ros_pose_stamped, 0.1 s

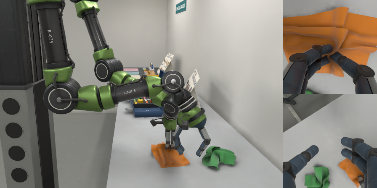R 514 -219 969, 0 0 -100, -94 35 0, 40, tips 0 -29 145, 12 28 147, -12 28 147. L 472 34 861, 0 0 -100, -8 100 0, 0, tips 0 8 145, 12 -4 146, -12 -5 147. Base. Camera 355 -984 1351, -1 97 -24, 100 1 1
right_pose: {position: {x: 0.5139, y: -0.2189, z: 0.9687}, orientation: {x: -0.570, y: 0.822, z: -0.001, w: 0.001}}
right_gripper: {position: 0.0398}
right_thumb: {thumb_x: 0.0000, thumb_y: -0.0291, thumb_z: 0.1454}
right_index: {index_x: 0.0115, index_y: 0.0277, index_z: 0.1467}
right_middle: {middle_x: -0.0115, middle_y: 0.0278, middle_z: 0.1467}
left_pose: {position: {x: 0.4721, y: 0.0337, z: 0.8615}, orientation: {x: -0.042, y: 0.999, z: 0.000, w: 0.000}}
left_gripper: {position: 0.0000}
left_thumb: {thumb_x: 0.0000, thumb_y: 0.0081, thumb_z: 0.1455}
left_index: {index_x: 0.0115, index_y: -0.0037, index_z: 0.1463}
left_middle: {middle_x: -0.0115, middle_y: -0.0047, middle_z: 0.1467}
base: {forward: 0.0000, left: 0.0000, turn_left: 0.000}

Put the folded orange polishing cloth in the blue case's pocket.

right_pose: {position: {x: 0.5139, y: -0.2190, z: 0.9686}, orientation: {x: -0.570, y: 0.822, z: -0.001, w: 0.001}}
right_gripper: {position: 0.0397}
right_thumb: {thumb_x: 0.0000, thumb_y: -0.0293, thumb_z: 0.1454}
right_index: {index_x: 0.0115, index_y: 0.0280, index_z: 0.1466}
right_middle: {middle_x: -0.0115, middle_y: 0.0280, middle_z: 0.1467}
left_pose: {position: {x: 0.4711, y: 0.0367, z: 0.8934}, orientation: {x: -0.022, y: 1.000, z: 0.002, w: 0.000}}
left_thumb: {thumb_x: 0.0000, thumb_y: -0.0141, thumb_z: 0.1333}
left_index: {index_x: 0.0115, index_y: 0.0122, index_z: 0.1381}
left_middle: {middle_x: -0.0115, middle_y: 0.0120, middle_z: 0.1380}
base: {forward: 0.0000, left: 0.0001, turn_left: 0.000}
